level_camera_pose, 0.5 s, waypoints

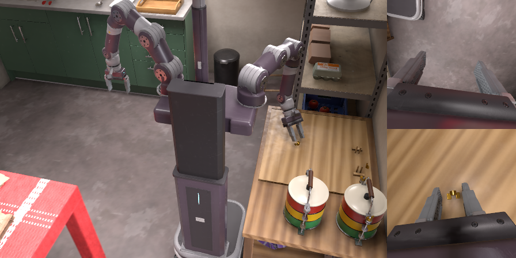R 475 1341 1404, 29 76 -58, -90 1 -44, 40. L -453 1130 1607, 0 100 0, -96 0 27, 94. Base. Camera 1396, -3 67 75, 100 5 0
R619835601529576442410501456040 L387782652500600500404500527094 B500500500

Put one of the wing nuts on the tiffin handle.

R619844601529576442410501456040
